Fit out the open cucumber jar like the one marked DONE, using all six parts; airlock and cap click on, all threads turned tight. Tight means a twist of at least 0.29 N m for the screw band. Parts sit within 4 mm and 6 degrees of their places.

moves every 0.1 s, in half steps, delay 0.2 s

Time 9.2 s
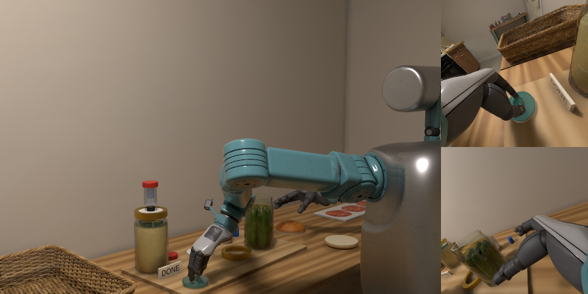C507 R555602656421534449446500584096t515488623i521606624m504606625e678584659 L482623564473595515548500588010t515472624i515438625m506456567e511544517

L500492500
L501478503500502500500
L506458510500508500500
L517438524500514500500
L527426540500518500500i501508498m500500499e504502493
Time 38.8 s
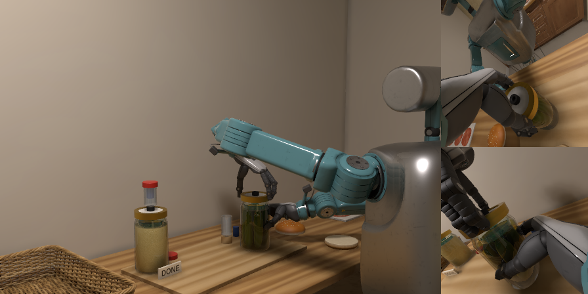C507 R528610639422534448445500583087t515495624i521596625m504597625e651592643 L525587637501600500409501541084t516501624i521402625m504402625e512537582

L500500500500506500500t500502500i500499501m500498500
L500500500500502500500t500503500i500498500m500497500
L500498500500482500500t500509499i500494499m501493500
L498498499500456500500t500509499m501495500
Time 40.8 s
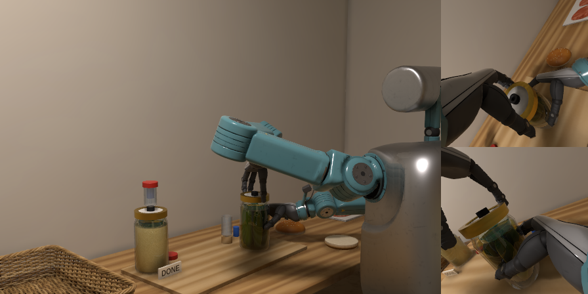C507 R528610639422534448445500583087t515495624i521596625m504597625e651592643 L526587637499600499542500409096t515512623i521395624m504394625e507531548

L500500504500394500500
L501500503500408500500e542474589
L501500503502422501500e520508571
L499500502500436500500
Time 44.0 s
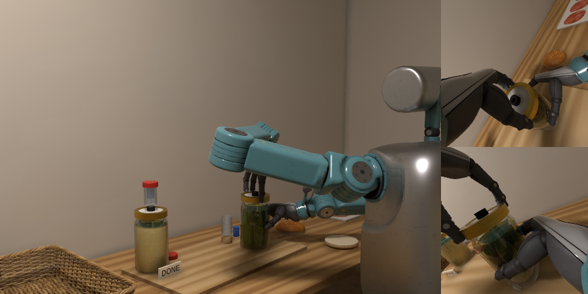C507 R528610639422534448445500583087t515494624i521595625m504596625e651593643 L526587637499600501518501402083t516501625i522403625m504402625e505539545

L496502498499590502500t499465498i498524501m501512500
L497500501500568500500
L498500499498538499500
L498500499498520499500
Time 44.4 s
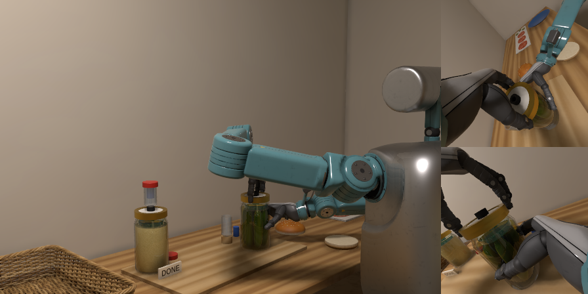C507 R528610639422534448445500583087t515494624i521596625m504596625e651593643 L526587637499600502456501410083t516500625i522403625m504402625e504543544

L498500499498516499500
L498500499497516501500
L500500500497516501500
L500502500500516500500
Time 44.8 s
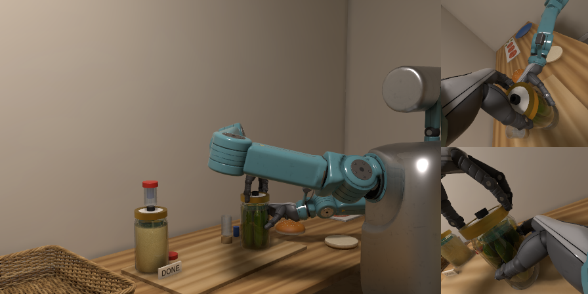C507 R528610639422534448445500583087t516494624i521596625m504596625e651592643 L526587637500600502442502419083t516500625i522403625m504402625e504542547

L498500499500514500500
L498500499498514499500
L500500500497516501500
L500500500497516501500
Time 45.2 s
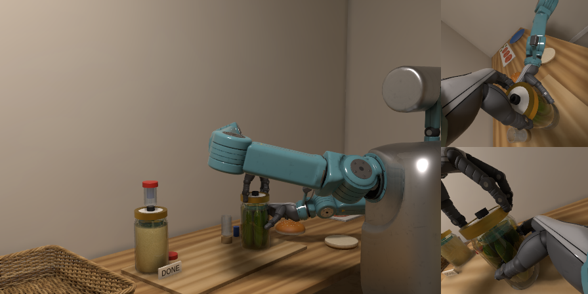C507 R528610639422534448445500583087t516494624i521596625m504596625e651593643 L526587637500600502433502425083t516500625i522403625m504402625e504541548

L498502499498516499500
L497502501498526499500
Rt500536501m500489500 L497500501497538501500t498465498m502512500
L499502502497544501500
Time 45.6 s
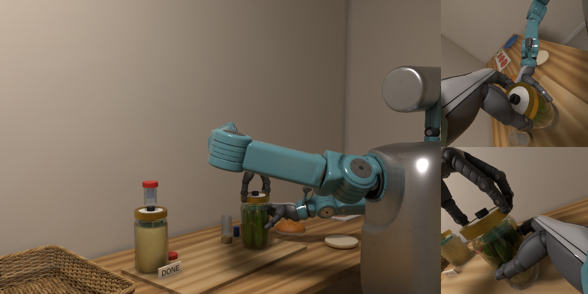C507 R528610639422534448445500583087t516494624i521596625m504596625e651592643 L525587637500600502423502436083t516500625i522403625m504402625e504540552

L500502500497546501500
L500502500497546501500
L499502502497548501500
R500500500500500500500 L500500500500492500500t494465497m503512500
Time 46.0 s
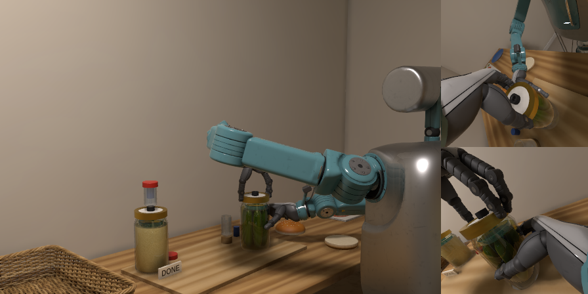C507 R528610639421534448445500584087t516494624i520596625m503596625e651593643 L525587637500600502409501460083t518500625i521402625m504402625e505539558

hold
Lt492465497
hold
Rt499535501i500476501
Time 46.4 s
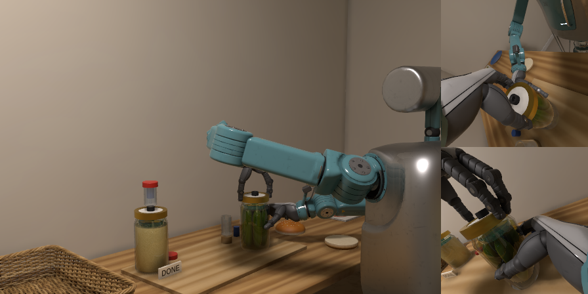C507 R528610639421534449446500584087t516494624i520596625m503596625e651594642 L525587636501600503409502459083t515500625i521402625m506402626e505539558

hold
L499500502500516500500t498466498
L499500502498530499500
L499500502497540501500
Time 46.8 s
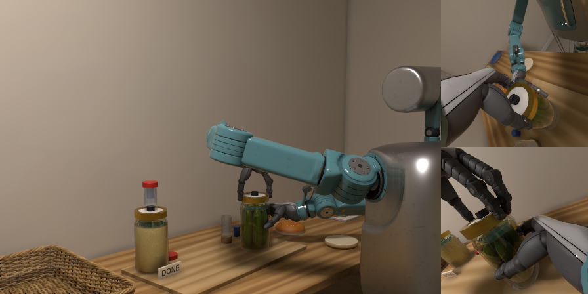C507 R528610639421534449446500584087t516494625i520596625m503596626e651593642 L525587637501600503408502460083t515500625i521403625m506402626e505539558

L502502501497542501500
Rt497535500m501488500 L502502501500534500500t491465497
R500500500500498500500 L498500499500486500500t488465497
hold
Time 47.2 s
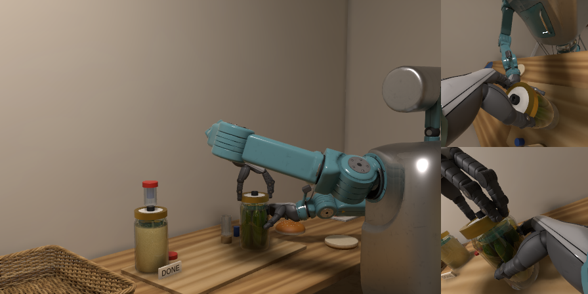C507 R528610639420534451447500585087t516494625i520596625m503596625e651595641 L525587637501600502401501483082t522500625i518403625m504403626e506537565

Lt488466497i502524502
R499500497500496500500
R501500498
Rt498517502i500487501m501494500 Lt496483500i500512501m500507500
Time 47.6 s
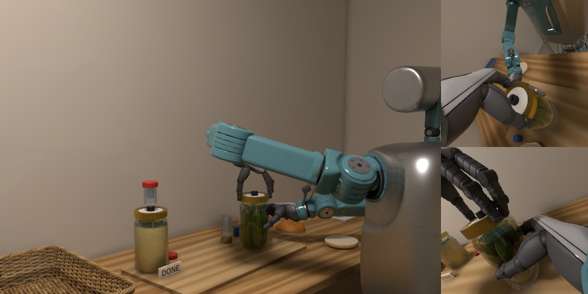C507 R527610639420534451448500585087t515495625i520596625m504597626e651595641 L525587637501600502404501473082t516499625i520402625m506401626e506538563

Rt500499500i500499500m500499500 L499498502t501500500i499500500m499500500
Ri500501500m500501500 Lt500501500i500499500m500499500
Rt500499500i500501500m500501500 L501496503t499501500i500499500m500498500
Rt500499500i500502500m500502500 Lt498501500i500499500m500498500
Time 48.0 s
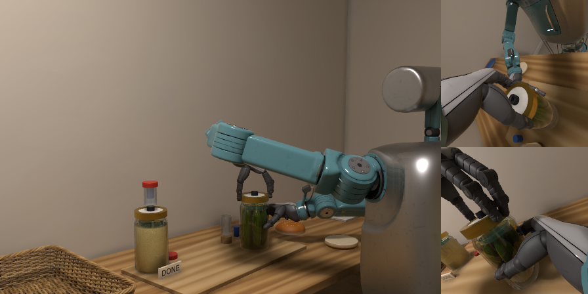C507 R527610639420534451448500585090t515493624i520597625m504598625e651595641 L525587637501600502404501473085t518501625i520401625m505400625e506538563

Rt500498500i500502501m500503501 L500496500t499502500i500499500m500498500
Rt501496499i500507499m500508500 L500494500t499510498i500494499m500495500
L500488500m499496500
Rt501497499 L500482500i501497499m499497500
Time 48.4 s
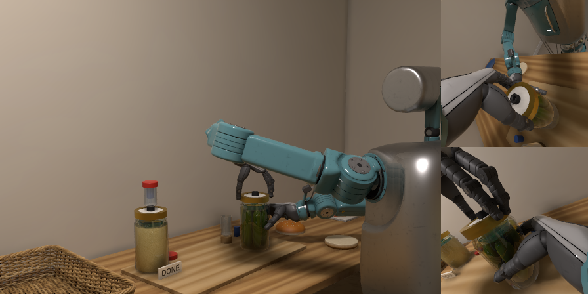C507 R528610639421534450447500585096t515490624i520602625m503602626e651594642 L525586637501600502403501474093t516505624i520397625m506397626e506537563

Rt500499500i501501500m501501500 L500476500
L500478500
Ri501501500 L500486500
hold
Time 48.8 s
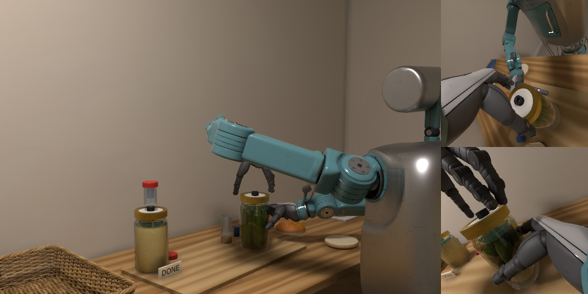C507 R528610639421534450447500585096t516487623i521605625m504606626e651594642 L525582637501600502403501474096t516512623i521394624m505394626e506536563

L500498500
Li500500501
L500500500
hold
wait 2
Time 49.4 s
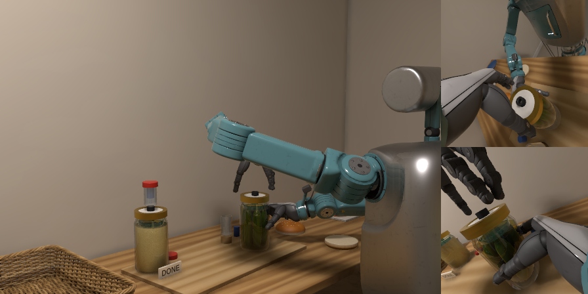C507 R528610639421534450447500585096t516488623i521604625m504606626e651594642 L525581637501600502403501474096t516512623i521394624m505394626e507536563

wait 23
R506500505 L490488506500498500500t499491502i500507502m500502500
R517500511 L477474515500494500500t499485502i500513502m500508500
R529500517 L456460529500490500500t499483502i500515501m499511500
R539500524 L442460540500486500500t500487500i500511500m499511500
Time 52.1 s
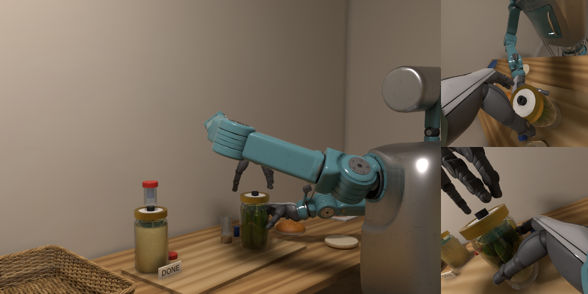C507 R529610640421535450447500585096t516488623i521604625m504606626e653594643 L522579638501600502404502472092t515505624i521400626m505397626e507535565

R549500532 L433488544497482501500t500496500i500508500m500511500
R556498535 L435524543497480501500t500497500i500504500m500505500
R556492535500498500500 L450562533499480502500t500499500m500505500
R551484533500496500500 L467588521499478502500t500496500i500499500m500500499
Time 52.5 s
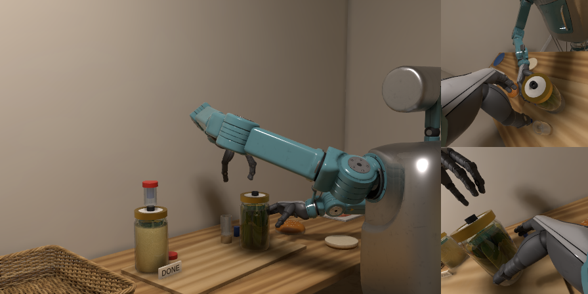C507 R537610645420535450447500585096t516488623i521604625m504606626e659595647 L511575646501600501407501463069t515494625i521412626m504409626e510533573

R537476525 L479598510499480502500t501486500i500505500m500504500
R521474515498498499500 L488594505499482502500t500499500i500501500m500501500
R504480502 L496576503500488500500t501489499i500509499m500506500
R492488494500498500500 L499552502500492500500t500507500i500498500m500501500
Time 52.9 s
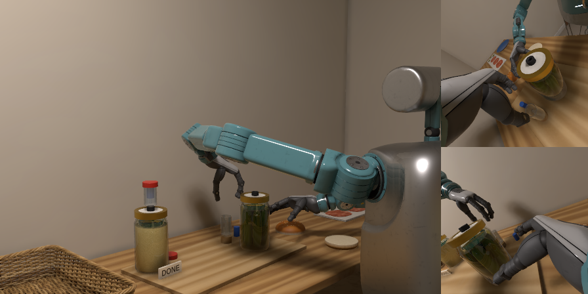C507 R547606652421534449446500584096t516488623i521604625m504606626e670591653 L505593650500600500414500450058t515487625i521415626m504412625e509540576

R489496495 L500528500
R493498496 L500512500i500495500
hold
hold
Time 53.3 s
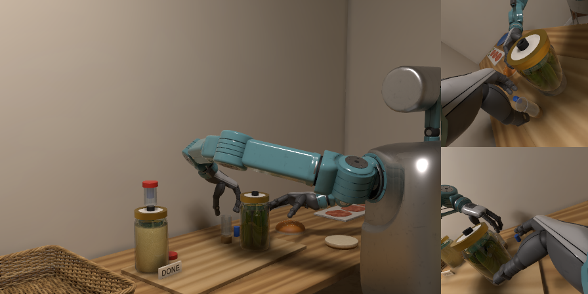C507 R546604651422534448445500583096t516488623i521604625m504606626e669588655 L504603650500600500416500445062t515491625i521415626m504414625e507544575

hold
L500518500t500496500i500505500m500505500
L499540502
L499554502i500505500m500505500
L500556500t500497500i500505500m500505500
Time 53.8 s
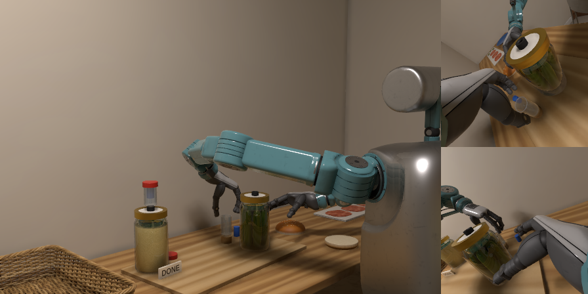C507 R546604651422534448445500583096t516488623i521604625m504606626e669588654 L504605650500600500416500445060t515491625i521416625m504416625e507546576

L500544500t500497500i500505500m500505500
L500528500t500497500i500505500m500505500
L502512501t500497500i500505500m500505500
Lt500496500i500505500m500505500
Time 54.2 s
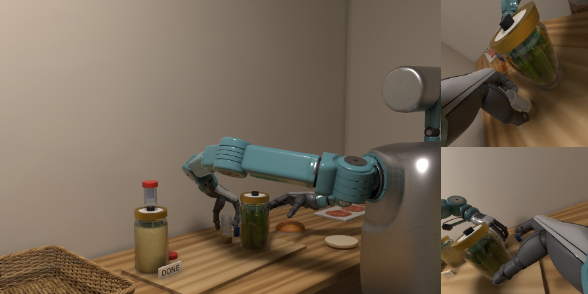C507 R545604651422534448445500583096t516488623i521604625m504606626e669588654 L504615650500600500416500445050t516487625i521422625m504422625e507550577

Lt500496500i500505500m500505500
Lt500495500i500505500m500505500
Lt500495500i500505500m500505500
Lt500494500i500505500m500505500
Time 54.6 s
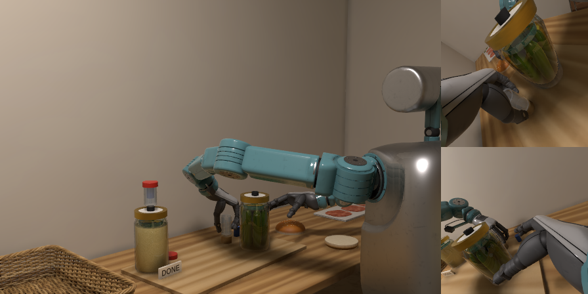C507 R546604651422534448445500583096t516488623i521604625m504606626e669588654 L504616650500600500416500445041t516484625i521428625m504427625e507550577

Lt499494500i500505500m500505500
Lt499498500i500505500m500505500
Lt500497499i500502499m500501499
Lt501491498i500504499m500501499
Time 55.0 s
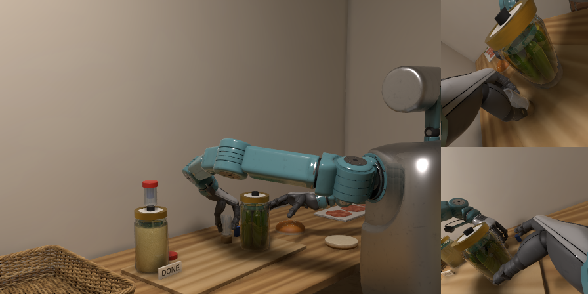C507 R546604651422534448445500583096t516488623i521604625m504606626e669588654 L504616650500600500416500445031t515479625i521433626m504433625e507550577

Lt501484496i500507497m500502498
Lt502481495i499510497m500505498
Lt501483496
L500492500t502477494i499515496m500508498
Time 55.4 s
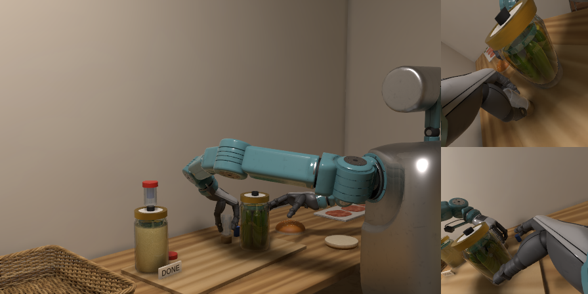C507 R545604651422534448445500583096t516488623i521604625m504606626e669588654 L504616650500600500416500445029t515477624i521433625m504433625e507550577

L500478500t502475493i499517495m501509497
L500464500t502474492i499518494
L500454500m501509497
L500442500
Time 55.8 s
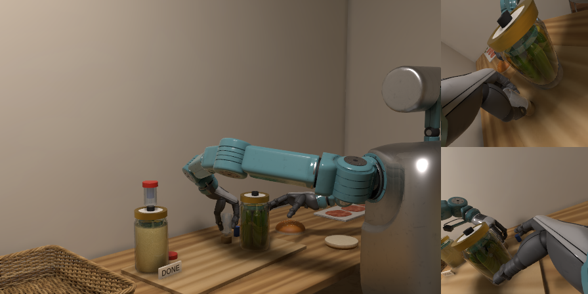C507 R545604651422534448445500583096t516488623i521604625m504606626e669588654 L504613650500600500416500445027t516476624i521434625m504434625e507548576

L501424498
L506410496
L510402494
L516400490
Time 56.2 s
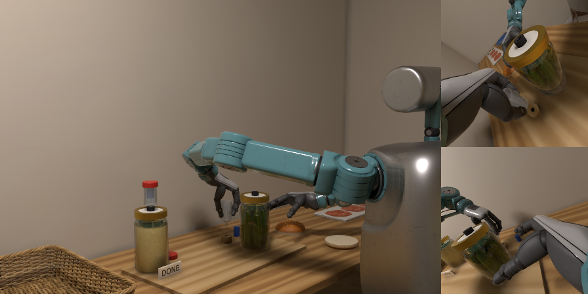C507 R545604651422534448445500583096t516488623i521604625m504606626e669588654 L504602650500600500416500445027t516476624i521434625m504434625e507544575

L525400486
L535406480502498501500
L547414474
L560434465501500498500
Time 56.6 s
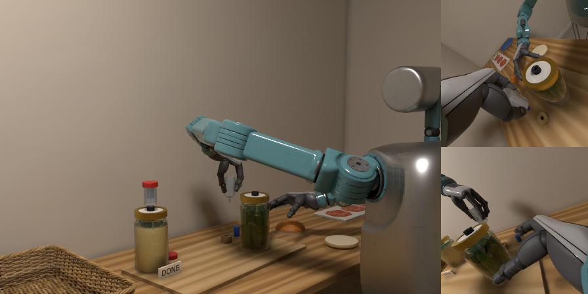C507 R545604651422534448445500583096t516488623i521604625m504606626e669588654 L508581648500600500416500445027t516476624i520434625m504434625e508536572

L570458459
L565486461
L548510473
L525520486
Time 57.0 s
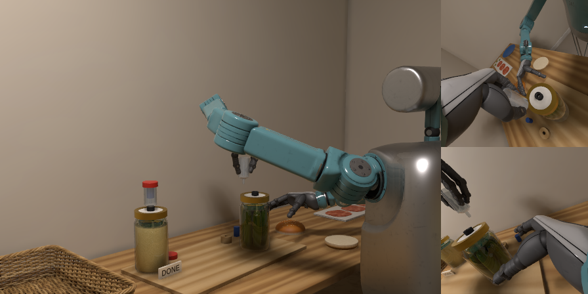C507 R546604651422534448445500583096t516488623i521604625m504606626e669588654 L520567641500600501417501445027t516476624i520434625m504434625e508531562

L509516496
L503508499
L500506500
hold
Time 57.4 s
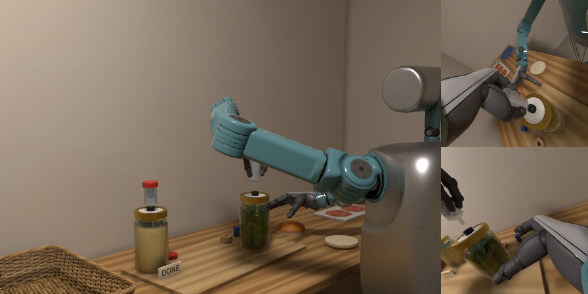C507 R545604651422534448445500583096t516488623i521604625m504606626e669588654 L527570638500600501417501445027t516476624i520434625m504434625e507532557

hold
hold
L499504497501500498500t502470490i500521493m500511496
L497512496502500496500t504459483i499528489m501515494
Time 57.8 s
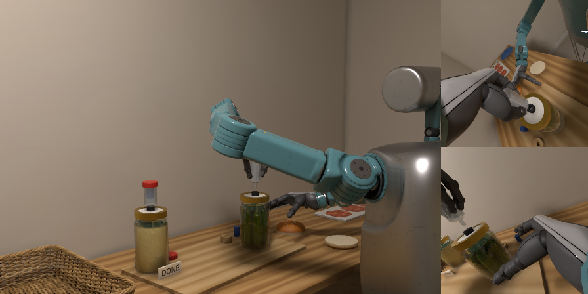C507 R545604651422534448445500583096t516488623i521604625m504606626e669588654 L526570638500600501417501445027t516476624i520434625m504434625e507533557

L497524496502500496500t504458482i499528488
L498530499t505456480i497529487m501517493
L500526500i495527488
L500520500
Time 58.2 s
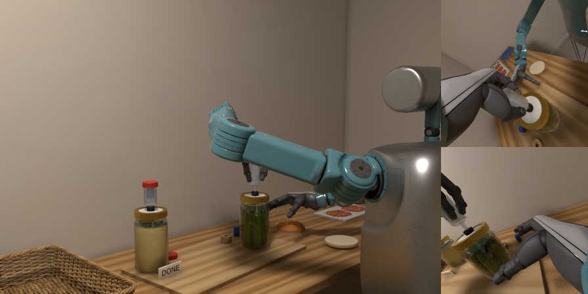C507 R545604651422534448445500583096t516488623i521604625m504606626e669588654 L526574637502600502417503445026t514476624i523436625m504434625e506535555

L500520500
L498524499
L498532499t508456480i497528487
L497540501
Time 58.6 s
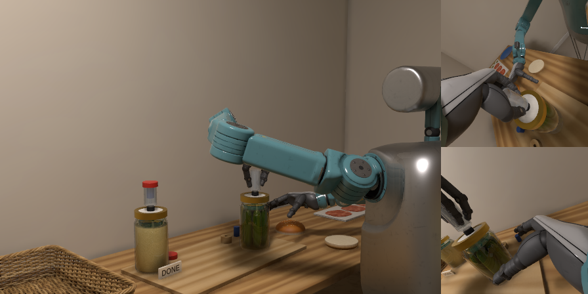C507 R546604650422534448445500583096t516488623i521604625m504606626e669588654 L526577637502600503417504445026t514476624i523436625m504434625e505536555

L497544501t506456480m501516494
L497548501
hold
hold
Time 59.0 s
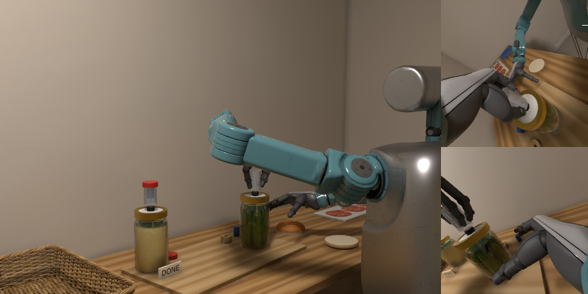C507 R546604650422534448445500583096t516488623i521604625m504606626e669588654 L527578637502600504417504445026t514477624i523437624m504435624e505537555

L494532499
L494520499
L496512500
L496506500
L496506500
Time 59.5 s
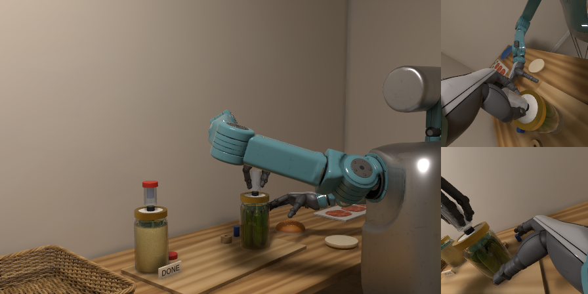C507 R546604650422534448445500583096t516488623i521604625m504606626e669588654 L527578637502600503417504445026t513477624i523437624m504435624e505537555

hold
hold
L499500502500500500500
hold
hold
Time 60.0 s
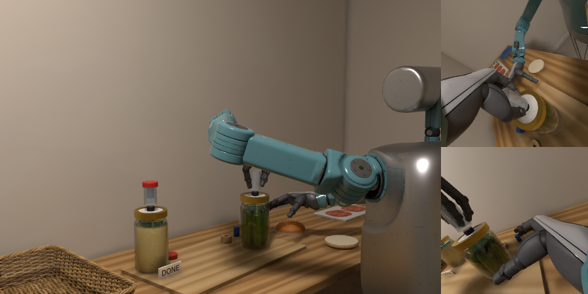C507 R546604651422534448445500583096t516488623i521604625m504606626e669588655 L527578637503600503417504445026t513477624i523437625m504435625e505536555

L498502499
L500500500
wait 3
Lt505466488i498519493m501511496
Lt501490498i499506498m500503499
Lt500501500i500499500m500499500
Lt500501500i500499500m500499500
Lt500501500i500498500m500498500
Lt500501500i500498500m500498500
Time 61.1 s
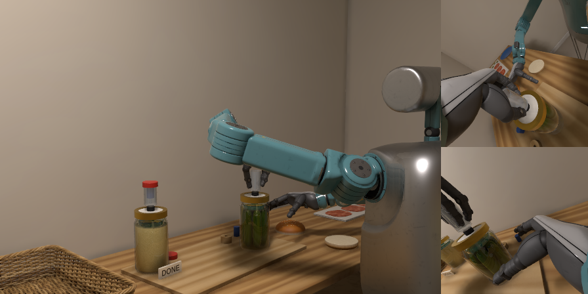C507 R546604651422534448445500583096t516488623i521604625m504606626e669588654 L527578637503600503417504445028t513479625i523436625m504434625e505536555

Lt500505499i500494500m500493500
Lt501506499i499489500m500491500
Lt501503500i499492500m500493500
Lt501500500
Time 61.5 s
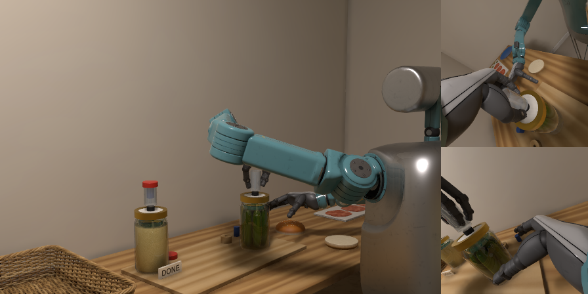C507 R545604651422534448445500583096t516488623i521604625m504606626e669588654 L527578637502600503417504445037t513482624i523431625m504429625e505536555

L500498500i499499500
L497484501t501498500m501500500
L496464500
L498436499
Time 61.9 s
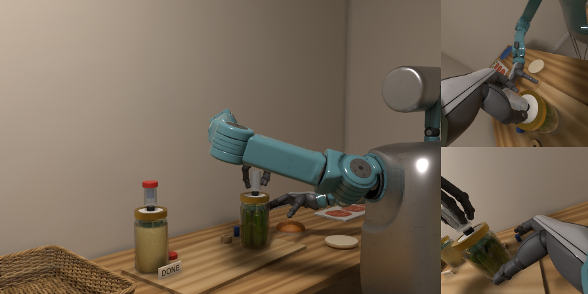C507 R545604651422534448445500583096t516488623i521604625m504606626e669588654 L527577637502600503417504445044t514484624i522424625m503424625e505536555

L497422505
L490440524
L481476546499498502500
L472522564
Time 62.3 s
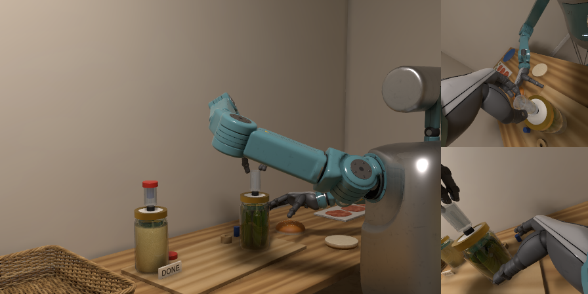C507 R546604650422534448445500583096t516488623i521604625m504606626e669588654 L526564638502600503417504445043t515482624i521424625m504424625e507532556

L468554571501498503500
L468574567503498504500
L473582562503496504500
L476588555
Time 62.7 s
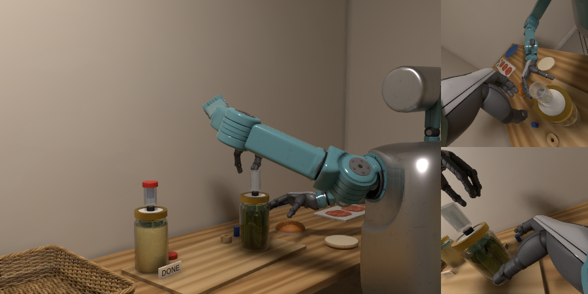C507 R545604651422534448445500583096t516488623i521604625m504606626e669588654 L519572653501600503417502444043t515482624i521424625m504424625e510531572

L478594547500496504500
L482598540502496505500
L485600533
L488600523501498503500
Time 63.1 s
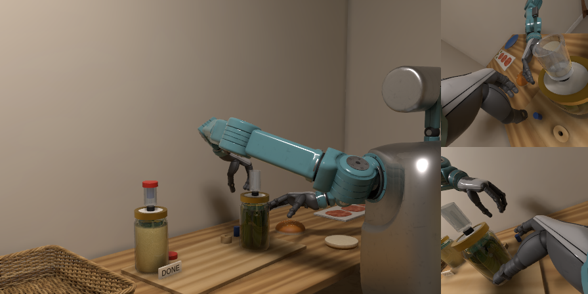C507 R545604651422534448445500583096t516488623i521604625m504606626e669588654 L515589662499600503419501442043t515482624i521424625m504424625e512536580

L492594516501498503500
L495574509
L500550504502498501500
L501526503
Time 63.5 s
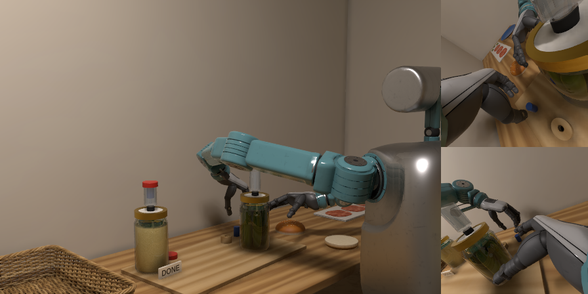C507 R545604651422534448445500583096t516488623i521604625m504606626e669588654 L513611667497600503420500441043t515482624i521424625m504424625e512548588

L500512500
hold
hold
L500500500
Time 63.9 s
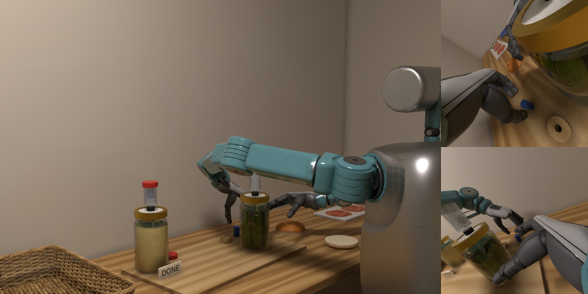C507 R546604651422534448445500583096t516488623i521604625m504606626e669588654 L513614667497600504420500440043t515482624i521424625m504424625e512550588

L501508498t500495500i500504500m500504500
L503518499e503498504
L503524499i500504500m500504500e505496507
L502522501t500496500i500504500m500504500e505498507
L500520500t500497500i500504500m500504500e504504506
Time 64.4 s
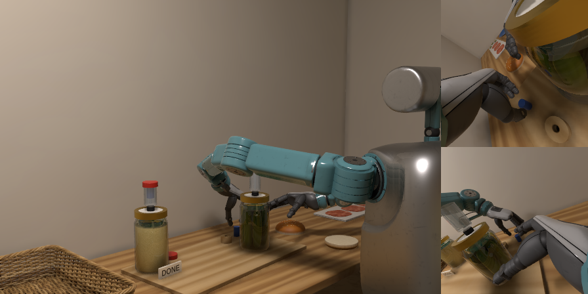C507 R545604651422534448445500583096t516488623i521604625m504606626e669588654 L513617667497600504420500440036t515479624i521428625m504428625e512550588

L500516500t500497500i500504500m500504500e503504504
L500508500t500497500i500504500m500504500e503498504
Lt500496500i500504500m500504500e501498498
Li500504500m500504500
